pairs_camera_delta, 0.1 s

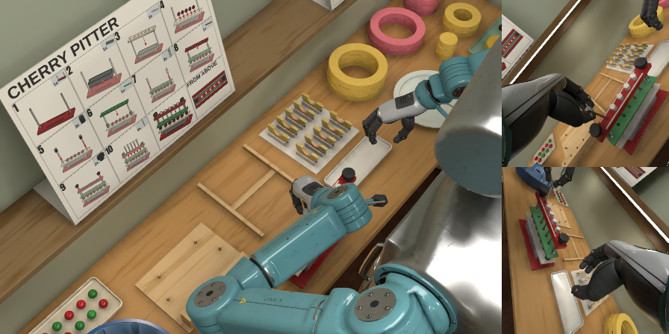R 307 -67 1494, -7 58 81, -100 -8 -3, 37, tips 15 21 124, 24 73 125, 7 73 125. L 115 91 1341, -4 53 85, 54 73 -43, 5, tips 15 -36 124, 24 -56 125, 6 -57 125. Base. Camera 1383, 0 -58 -82

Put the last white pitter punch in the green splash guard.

R: position x=+0 y=+0 z=+0 grip=-1 thumb thumb_x=+0 thumb_y=+0 thumb_z=+0 index index_x=+0 index_y=+0 index_z=+0 middle middle_x=+0 middle_y=+0 middle_z=+0 | L: position x=+0 y=+1 z=+2 grip=-5 thumb thumb_x=+1 thumb_y=-15 thumb_z=-6 index index_x=-2 index_y=+7 index_z=-3 middle middle_x=+0 middle_y=+9 middle_z=-4 | base forward=+0 left=+0 turn_left=+0.0
